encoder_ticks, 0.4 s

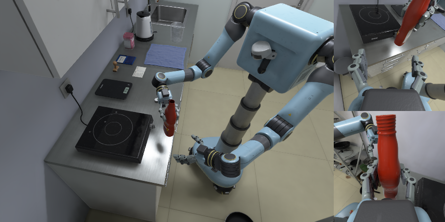R joints 27 5 76 79 -76 -74, 591 -70 222, 31 93 -20, 95 -32 1, 47. L joints 38 2 63 60 -86 -66, 612 66 177, 18 -85 -50, -95 -29 15, 104. Torso joints 626. Camera 948 358 916, -40 -52 -76, -82 57 5
2356,2108,2911,2951,1182,1205,47,2476,2073,2761,2736,1072,1301,104,626

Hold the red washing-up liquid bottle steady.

2524,2060,2632,2938,1036,1056,38,2509,2059,2657,2843,1050,1110,104,626
